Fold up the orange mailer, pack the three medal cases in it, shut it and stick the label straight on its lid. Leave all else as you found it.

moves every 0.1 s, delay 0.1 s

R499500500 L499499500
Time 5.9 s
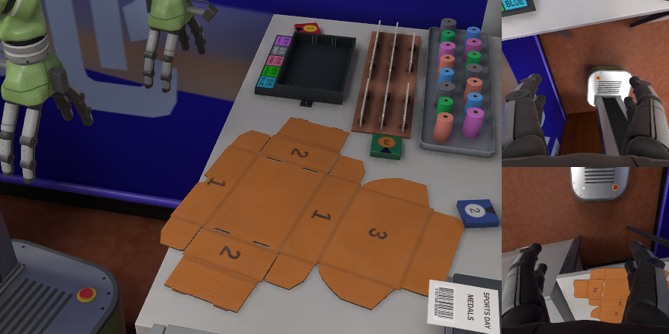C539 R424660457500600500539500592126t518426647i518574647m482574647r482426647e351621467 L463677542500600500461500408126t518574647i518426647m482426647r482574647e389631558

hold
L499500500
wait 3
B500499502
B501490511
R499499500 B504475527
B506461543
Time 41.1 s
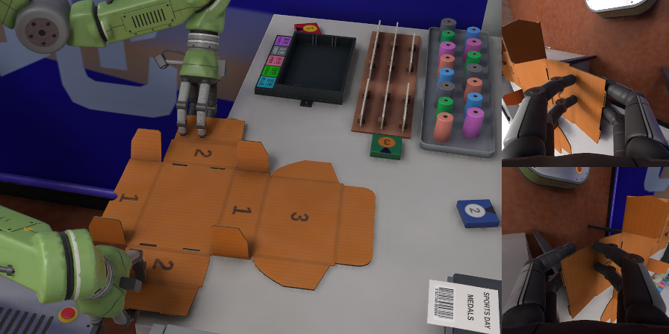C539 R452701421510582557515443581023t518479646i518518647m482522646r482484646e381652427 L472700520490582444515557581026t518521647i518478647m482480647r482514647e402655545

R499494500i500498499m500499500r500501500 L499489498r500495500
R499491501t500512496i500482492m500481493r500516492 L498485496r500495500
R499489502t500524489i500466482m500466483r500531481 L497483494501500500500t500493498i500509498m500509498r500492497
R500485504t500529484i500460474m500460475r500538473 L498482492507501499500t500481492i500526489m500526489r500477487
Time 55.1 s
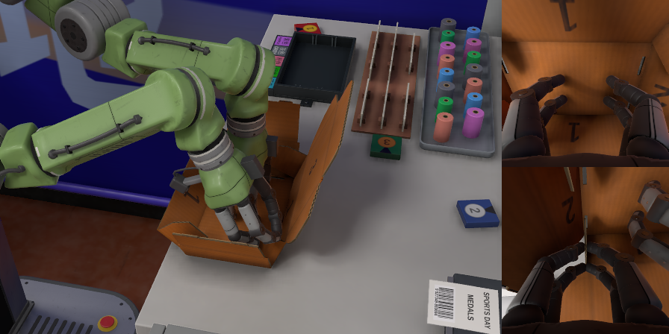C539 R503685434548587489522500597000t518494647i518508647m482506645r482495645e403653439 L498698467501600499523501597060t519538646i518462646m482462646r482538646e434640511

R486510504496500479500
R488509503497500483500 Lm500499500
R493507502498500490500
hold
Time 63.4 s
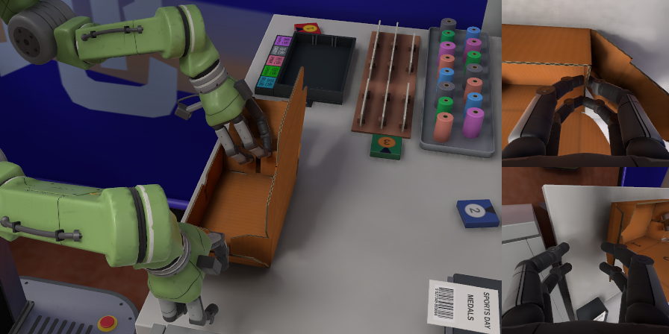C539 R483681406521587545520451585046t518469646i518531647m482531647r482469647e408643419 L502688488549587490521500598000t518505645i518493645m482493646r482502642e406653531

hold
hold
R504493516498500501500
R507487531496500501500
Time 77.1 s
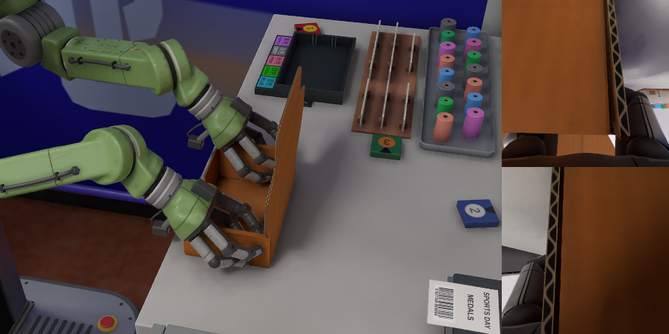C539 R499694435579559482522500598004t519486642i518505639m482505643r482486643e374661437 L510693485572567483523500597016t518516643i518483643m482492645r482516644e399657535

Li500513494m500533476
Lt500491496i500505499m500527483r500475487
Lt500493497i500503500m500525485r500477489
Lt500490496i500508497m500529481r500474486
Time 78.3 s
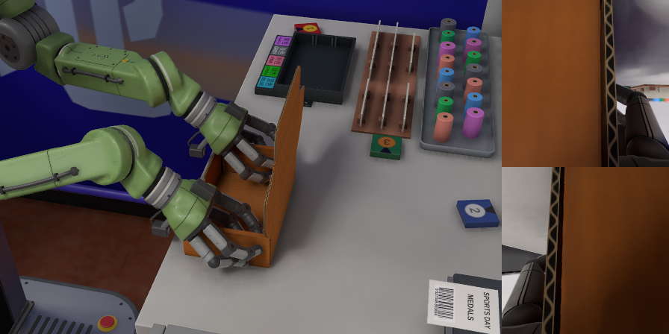C539 R499694435579558482522500598004t519486642i518505639m482505643r482486643e374663437 L510694485579558481523500597013t518515643i518487643m482494644r482514643e396660537

Lt500503501i500500499m500509496r500495499
Rm500465471 Li500498500m500508496r500496499
Lt500502500i500497501m500507497
Lr500496499
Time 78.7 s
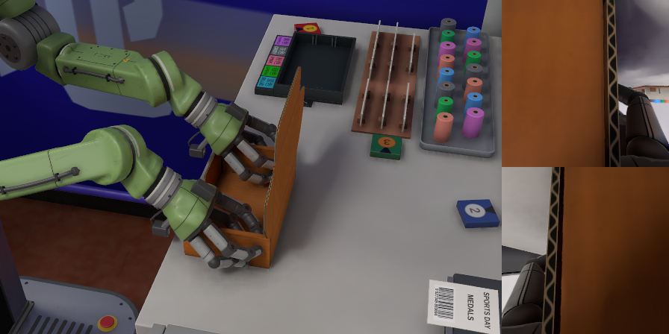C539 R499694435579559482522500598004t519486642i518505639m482505643r482486643e374663437 L510694485579558481523501597017t518519644i518486642m482494644r482515643e396660537

Li500498501
Lt500501500m500506497r500497499
hold
hold
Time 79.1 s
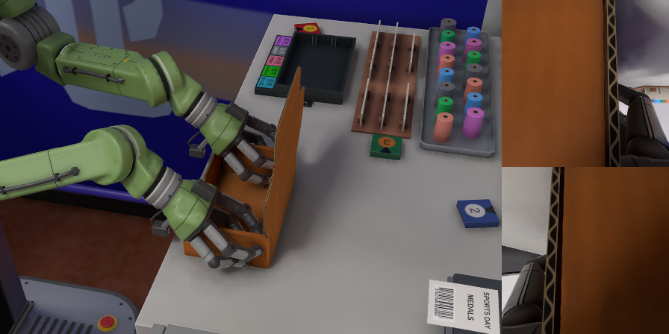C539 R499694435579559482522500598004t519486642i518505639m482505643r482486643e374663437 L510694485579558481523501597021t518520644i518484643m482494644r482515643e396660537

hold
hold
Li500499500
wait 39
Rt500515493m500464470
hold
hold
hold
hold
hold
hold
hold
hold
hold
hold
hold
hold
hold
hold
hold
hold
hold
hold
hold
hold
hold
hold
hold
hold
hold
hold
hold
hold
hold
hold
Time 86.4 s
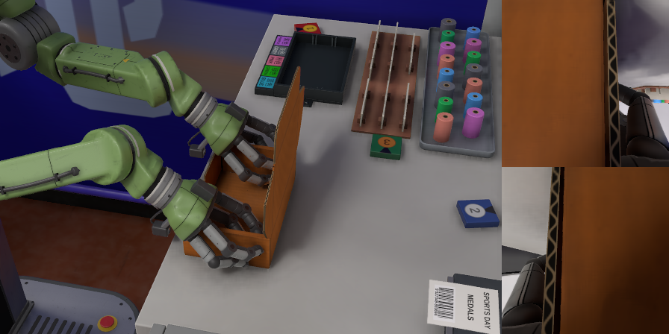C539 R499694435579559482522500598004t519486643i518505639m482505643r482486643e374663437 L510694485579558481524501597022t518521644i518483644m482494644r482515643e396660537

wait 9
R498503497m500465472r501531482 L499504502500499497500t500498500i500504499m500510496r500493498
R497500497500501497500t499513494i501487493m500466473r501530483 L498500502500499498500t500489496i500516493m500521488r500481492
R498500497t499512495i501488494m501467474r501529484 L498499502t500482492i500525487m500530480r500472485
R498500497499500497500 Li500520490
Rt500512495m501467475r501528485 Lt500490496i500514494
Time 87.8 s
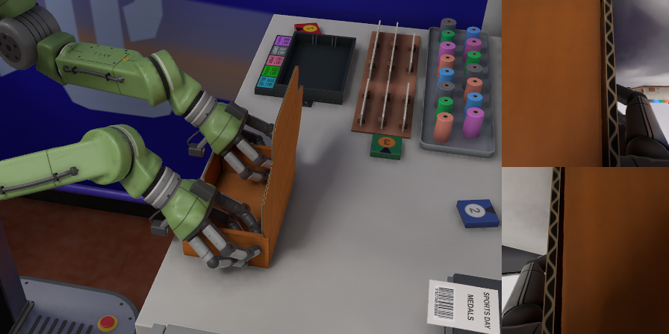C539 R499694435579559482522499597004t518486643i518506639m482505643r482486643e373663437 L510694485579559481523500597005t518513641i518493640m482493644r482513643e395660538

Lm500531479
R499500500500500500500t500511495 L499500500500500500500i500513493
Li500514493
Ri500489494m500467474 L500500500i500513493
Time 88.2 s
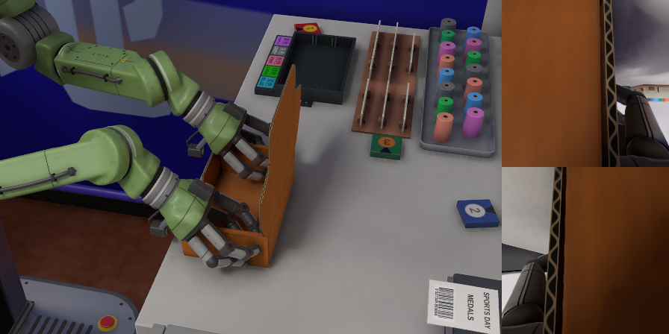C539 R499694435579559482522500598004t518486643i518506640m482505643r482486643e373663437 L510693485579558481523500597004t518513642i518493640m482494644r482513643e395660538

hold
hold
R499500498500500498500 L500501501
R499501497r500528485 L500501502500500498500
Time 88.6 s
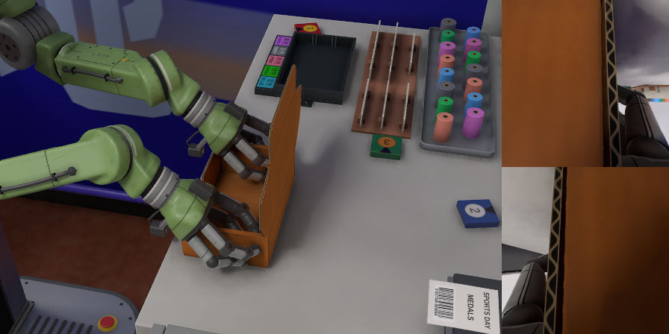C539 R499694435579558482522500598004t518486643i518506640m482505643r482486643e373663437 L510693485579558481523500597004t518513642i518493640m482494644r482513643e395660538

R499501497500501498500
R499501498m500468475 L500502503
Rm500468476r500527486
Rm500468475
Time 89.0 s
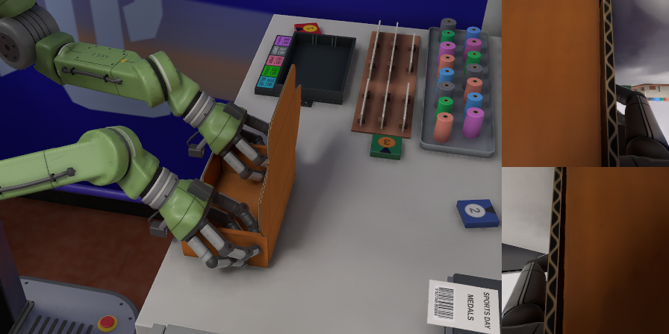C539 R499694435580557482523500597004t518486643i518506640m482505643r482486643e372663437 L510693485580557481523500597004t518513642i518493640m482493644r482513643e395660538

R499501498500500499500m500467475 B501500499
Rm500467474 B508503489
Rm500467475 L500502502 B521508472
Rm500468476 L502503502500499500500 B534513455
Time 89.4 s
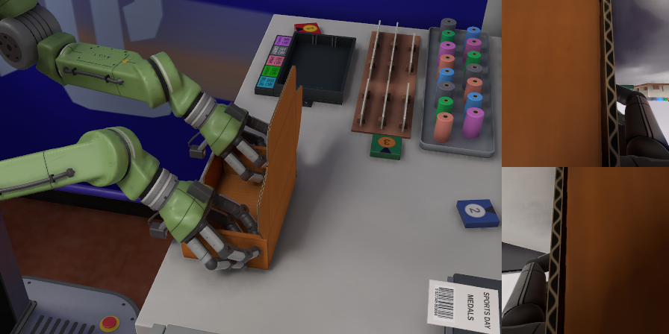C539 R499693432580557480525500597004t518486643i518506640m482505643r482486643e373663437 L511693482580557479525500597004t518513642i518493640m482493644r482513643e397660538

L506504502 B542515445
Rm500467475 B542515445
Rm500467474 B535513454
B522508471
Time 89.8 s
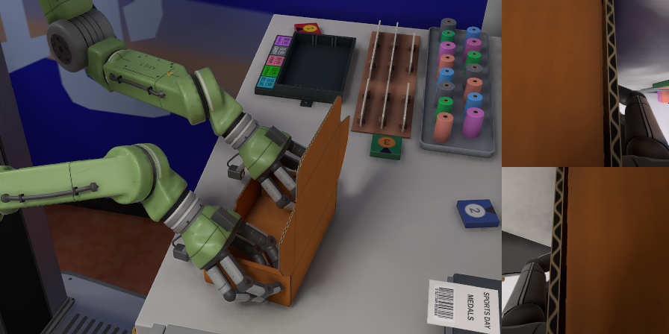C539 R508694415575558468539500592004t518486643i518506640m482505643r482486643e382663439 L528694462575558467540501592004t518513642i518493640m482493644r482513643e421660535

hold
hold
Ri500488494
Rm500467475
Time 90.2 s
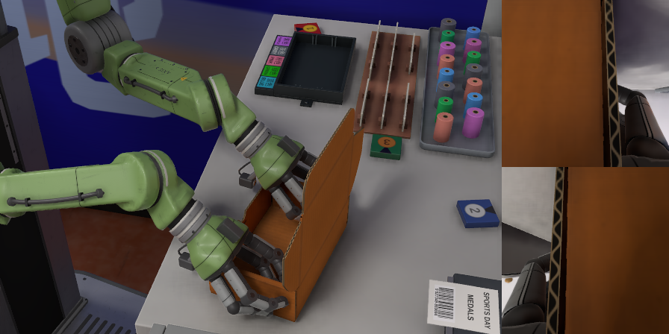C539 R508694411574558466542500591004t518486643i518506640m482505643r482486643e385663439 L530693457574558465543500590004t518513642i518493640m482493644r482513643e429660533

Rm500468475
Rm500467475
Rm500467474
hold
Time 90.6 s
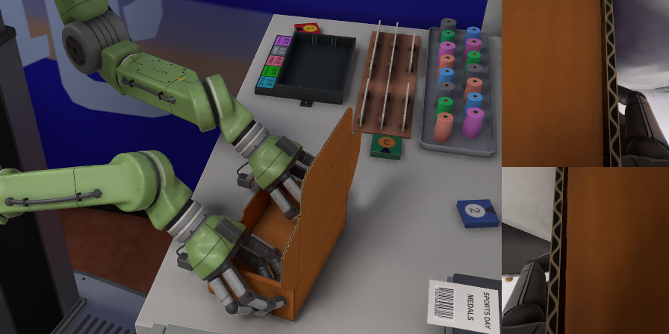C539 R508694411574558466542500591004t518486643i518506640m482505643r482486643e385663439 L530693457574557465543500590004t518513642i518493640m482493644r482513643e428660533

hold
R498498499500500500500t500506498i500493497m500478487r500517493 L499499500500500500500t500494497i500508496m500520488r500483492
R497498499t500501499i500499499m500496498r500503499 L498498500t500499500i500502500m500504499r500497499
R497497498t500499500i500501500m500501500r500499500 L498497501t500501500i500499500m500499500r500501500
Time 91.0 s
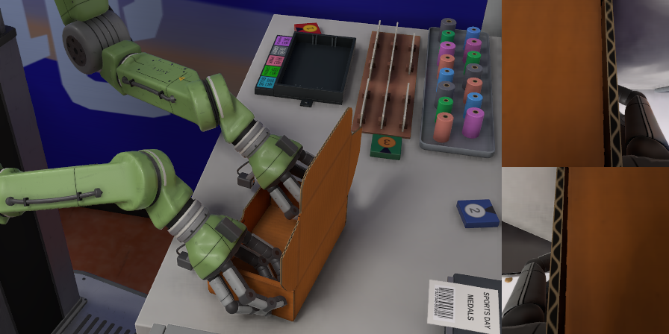C539 R508693411574559466542500591005t518485643i518506640m482505643r482486643e385663439 L530693457573558465543500590005t518513642i518493640m482493644r482513643e429660533

R496494498500501499500t500499500i500501500m500501500r500499500 L498494502500499500500t500501500i500499500m500499500r500501500
R493481500502501504500t500498500i500501500m500501500r500498500 L495482503502499505500t500502500i500499500m500499500r500501500
R490468503504501510500t500497500i500501500m500501499r500498500 L491469505505500510500t500503500i500499499m500499499r500502500
R489461504506500513500t500491501i500511502m500511500r500491501 L489461506507500513500t500510502i500490502m500490500r500509501
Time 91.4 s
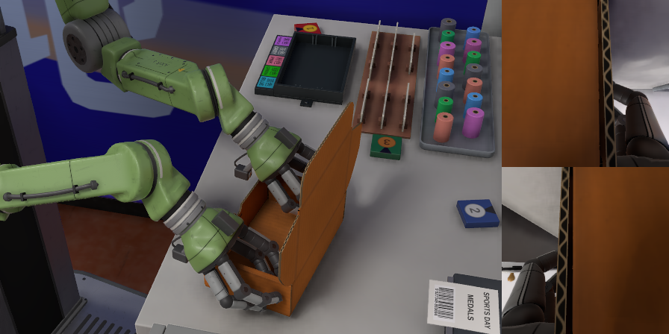C539 R506688410571562467543500590010t518484643i518510641m482510644r482484644e385662439 L528688458571562467542500591010t518515642i518489641m482489645r482514643e429659533

R489462505506500513500t500489502i500519504m500521501r500489502 L489462505506500513500t500517503i500478504m500475500r500517502
R493475504504500509500t500491502i500517504m500520502r500490502 L493476503504500508500t500522504i500472505m500470501r500521503e512495489
R497490502502500504500t500495502i500511503m500511502r500493502 L497491501t500522502i500475503m500475501r500522502
Ri500504502 Lt500513501i500485501m500486501r500515501e506511494
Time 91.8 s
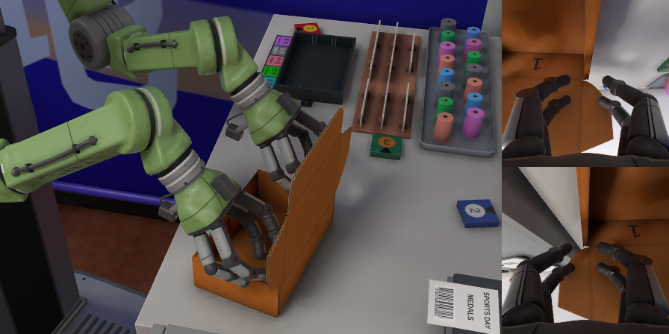C539 R502677412561574471543500590039t518472645i518527645m482528646r482473646e393659439 L524677460561574472542500591054t518536646i518466646m482464646r482533646e433655528

Rt500498501i500502501 L499498500500500501500t500505500
R493494494t500504501i500496501m500495500r500505500 L501493510
R481484483r500505500 L504483527r500502500
R476480479499495501500t500505500i500495500m500495500r500505500 L504481542
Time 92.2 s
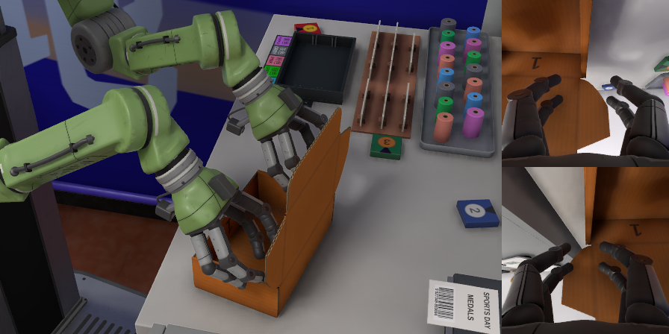C539 R500675410561574472543500591039t518473647i518528647m482528647r482473646e393659439 L525675463560574472542500591073t518545646i518456646m482455647r482544646e434656528

R481483483498488504500 L503489550
R487488488497482506500t500510497i500487496m500487496r500513496 L502497553500499500500
R491489489497478507500t500503499i500497499m500497499r500503499 L502501553500496500500
R494490488497477507500t500499501i500501501m500501501r500498501 L502501550499491501500
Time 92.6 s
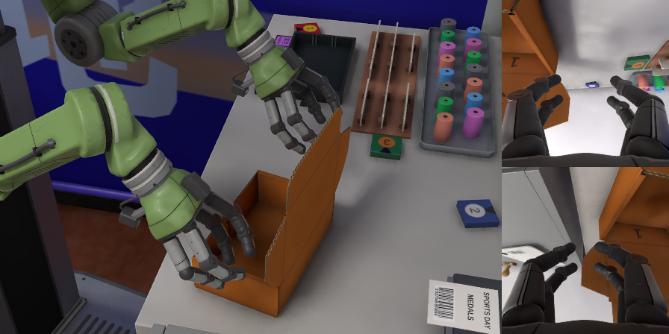C539 R492668403561577482523505597022t518481645i518519645m482519645r482482645e391657439 L526671484561574472542501591073t518545646i518456646m482455647r482545646e426655532

R497490488497477508500 L502501547498483503500
R499500500500500500500 L499500500500500500500
R500503505
hold
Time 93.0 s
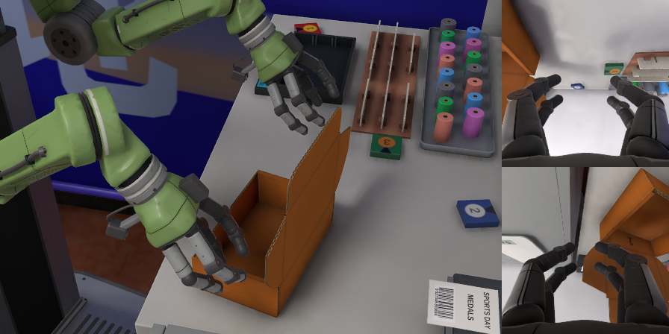C539 R492667402559580489509506599029t518478647i518522647m482522647r482477647e396654437 L527671493561575474537502593073t518545646i518456646m482455647r482545646e421654533

hold
L500499500
hold
R500498498499494502500 L513500498499494501500
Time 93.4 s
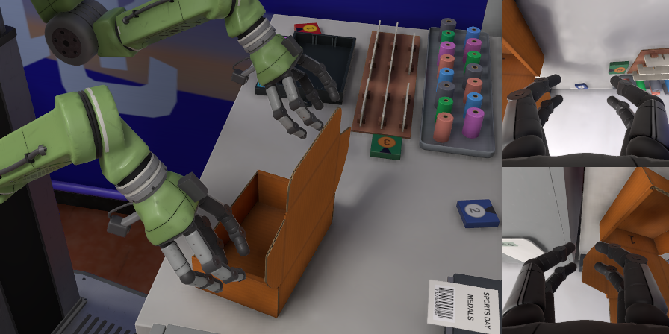C539 R492667402560579488510507599029t518478647i518522647m482523647r482477647e394655438 L527671492561575474537502593073t518545646i518456646m482455647r482545646e422654533

R501495494498485505500 L534501495498486502500
R502492490498479507500 L547501498498481503500
R503492490498477508500 L549501506498479504500
R503493491498477508500 L543500520497478504500
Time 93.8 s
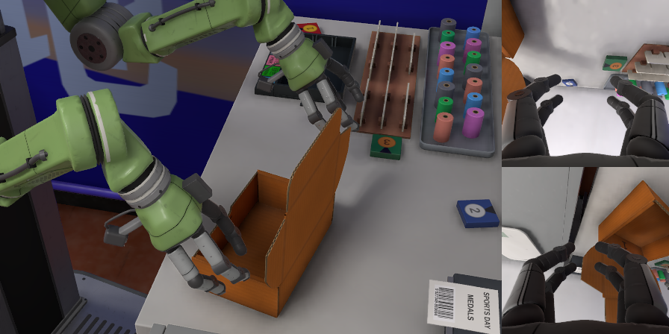C539 R492665399555584500487509599029t518477647i518522647m482523647r482477647e400653434 L542672492563576485517505598073t518545646i518456646m482455647r482545646e434655528

R503493491497477508500 L534500534497479504500
R503492492497477507500 L524499544497479503500
R504492493497477507500 L518499549497479503500
R506493493497478508500 L514499550498479503500
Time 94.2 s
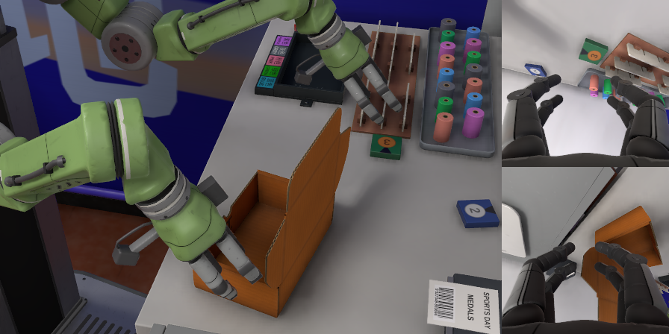C539 R494662396543589514453509588029t518477647i518522647m482523647r482477647e410645426 L556672507560580501485510598073t518545646i518456646m482455647r482545646e448652524

R508495492497478508500 L511500550498479503500
R508496493498477508500 L506500551498479504500
R508496493498477508500 L501500551498479504500
R507495493497477507500 L496500551498479503500
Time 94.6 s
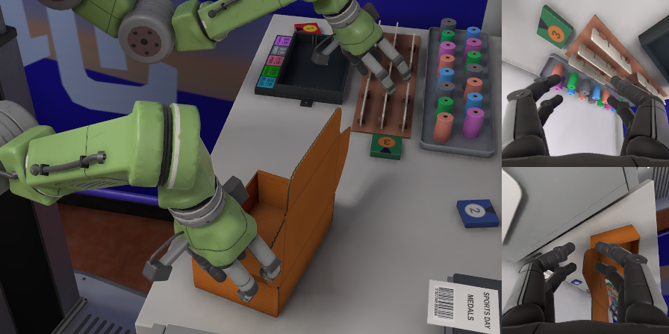C539 R497660392526594522426504567029t518477647i518522647m482523647r482477647e421633419 L560672529553583515456512589073t518545646i518456646m482455647r482545646e454650526

R507496494497477507500 L491501551498479503500
R504497496498483506500 L486500550498479504500
L483500548498479504500
L481500548498479504500
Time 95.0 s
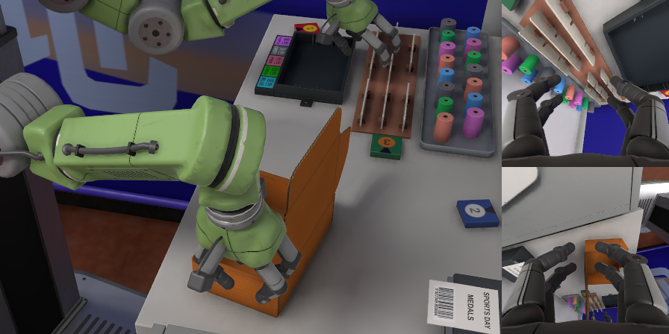C539 R500659390510596524410498544029t518477647i518522647m482523647r482477647e430621415 L555673551542587527430512570073t518545646i518456646m482455647r482545646e457647530

L479500548498479504500
L479500547498480504500
L480501547498480504500
L480502548498479504500e509495514
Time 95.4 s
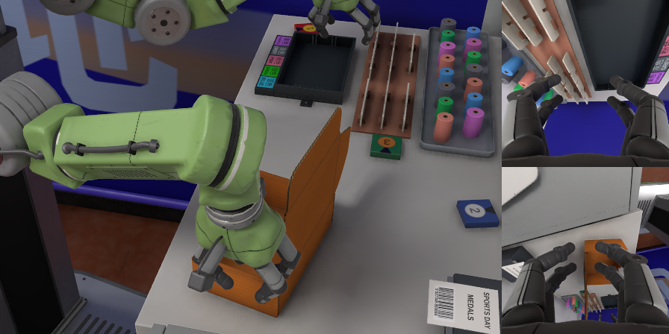C539 R499659390510596524410498544029t518477647i518522647m482523647r482477647e430620415 L547674572527590534412510546073t518545646i518456646m482455647r482545646e459645534

L480502548498479504500e511495515
L481503548498479504500e513494517
L482505548498479504500
L485509548498479503500
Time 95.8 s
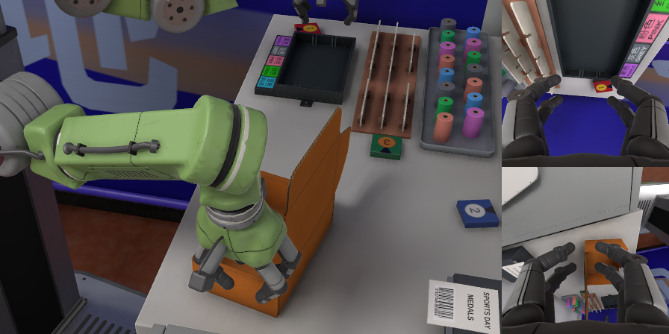C539 R499659390510596524410498544029t518477647i518522647m482523647r482477647e430620415 L538675593511593536401505516073t518545646i518456646m482455647r482545646e463642541

L487513548498479503500
L491518547498482503500
L494521545499488502500
L497517533500494501500
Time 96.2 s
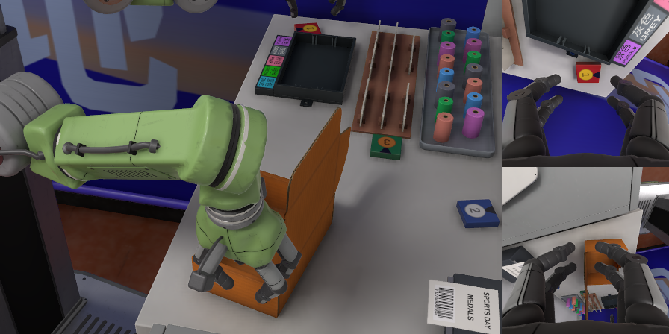C539 R499659390510596524410498544029t518477647i518522647m482523647r482477647e430620415 L533682614496594534401500487073t518545646i518456646m482455647r482545646e470638551

L498507515
hold
hold
hold
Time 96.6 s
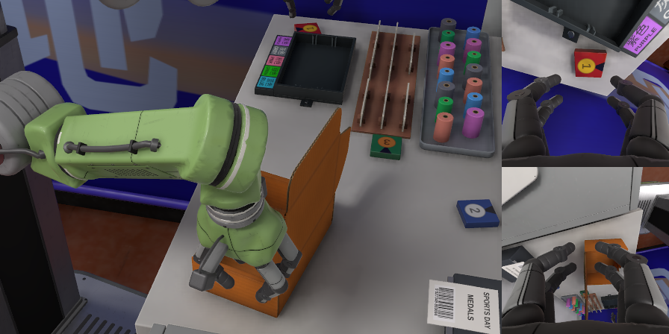C539 R500659390510597524410498544029t518477647i518522647m482523647r482477647e430620415 L533686620494594534401500484073t518545646i518456646m482455647r482545646e473637556

hold
hold
R498499500 L500500499
R497499500
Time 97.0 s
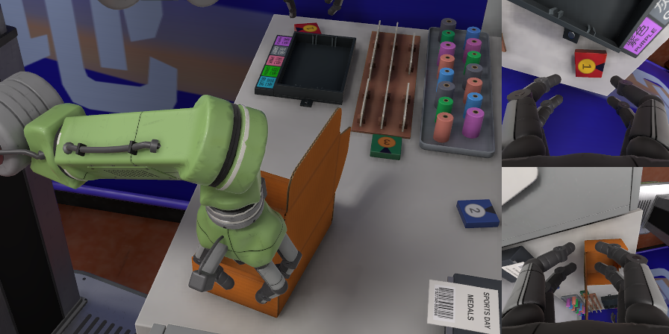C539 R500659390510597524410498544029t518477647i518522647m482523647r482477647e430620415 L533686620494594534401500484073t518545646i518456646m482455647r482545646e473638556

hold
hold
hold
L495509500500501500500t500497500i500503500m500503500r500497500
L491519500t500494500i500509500m500508500r500491500
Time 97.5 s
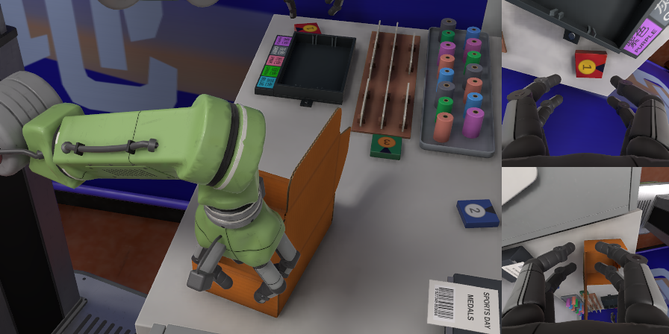C539 R499659390510597524410498544029t518477647i518522647m482523647r482477647e430620415 L533686620494594534401500484073t518545646i518456646m482455647r482545646e473638556

L492525500500501500500t500498500i500502500m500502500r500498500
L496523500t500495500i500507500m500507500r500493500
L499515499t500487498i500517497m500518497r500483497
L499505499500500499500t500496500i500505500m500505500r500495500
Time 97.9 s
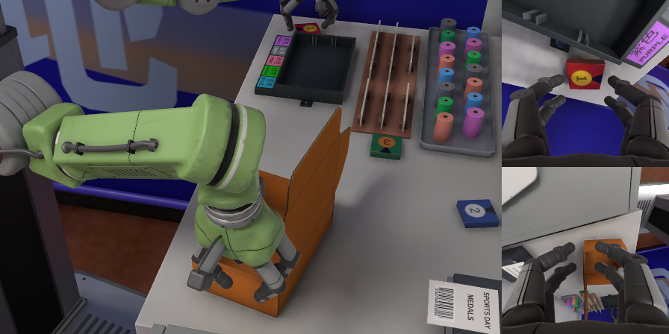C539 R499659390510597524410498544029t518477647i518522647m482523647r482477647e430620415 L531695620495594534401499486063t518540647i518461646m482460647r482540646e471642555

L499500499t500500501m500504501r500496501
Lt500498501i500503501m500502501r500499501
Lt500488498i500517497m500517496r500483497
Lt500479494i500529491m500528490r500472490
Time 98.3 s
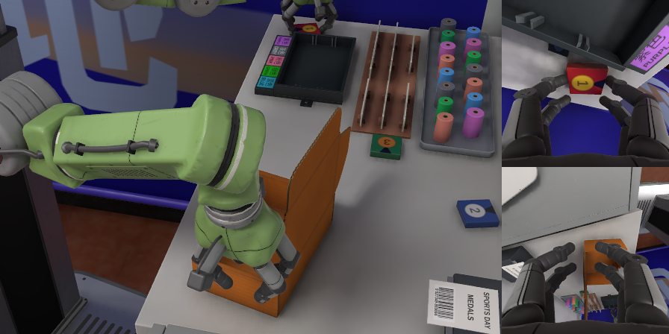C539 R499659390510597524410498544029t518477647i518522647m482523647r482477647e430620415 L531697620495594534401500486053t518536647i518466646m482469647r482531647e470642555

Lt500476492i500534488m500529488r500471488
L499497500t500477493m500517492r500483492
L499482500t500474492i500537487m500510497r500490497
L498465499t500475493i500535488m500508498r500492498
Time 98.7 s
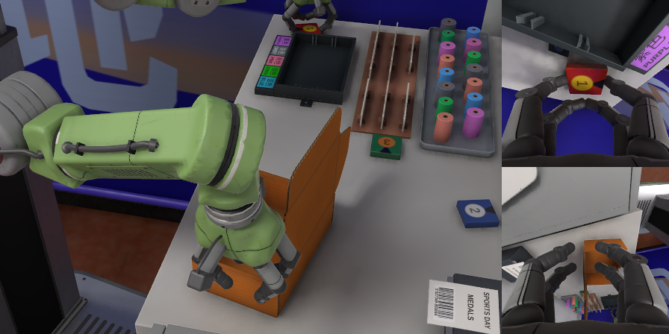C539 R499659390510597524410498544029t518477647i518522647m482523647r482477647e430620415 L531697620495594534401500486049t518533646i518468646m482494638r482506638e470642555

L497457495t500476494i500534489m500506499r500494499
L495460492t500478494i500532490m500505498r500496498
L496474494t500481496i500529492m500502500r500498500
Lt500483497i500525494m500499501r500501501
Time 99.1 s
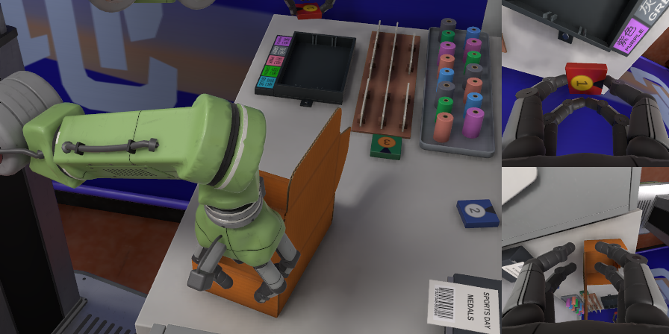C539 R499659390510597524410498544029t518477647i518522647m482523647r482477647e430620415 L530681618496594534401501486049t518533646i518468646m482494640r482506640e470638554

Lt500485497i500523495m500497502r500503502
Lt500486497i500520495m500495501r500505501
L500498496500502500500t500490498i500516497m500492503r500508503
L508497479500509500500t500491498i500514497m500492502r500508502
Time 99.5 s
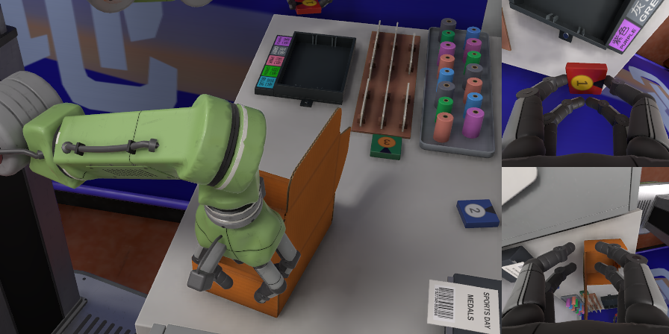C539 R499659390510597524410498544029t518477647i518522647m482523647r482477647e430620415 L530679618495594534401500486049t518533647i518468647m482491642r482509642e470637554

L516496461500518500500t500490498i500516496m500496501r500504501
L520496453500522500500t500486497i500521495m500503499r500497499
Re501499500 L521495452500522500500t500481495i500528492m500511496r500489496e497509481
L521496452500522500500t500479494i500531490m500513494r500487494
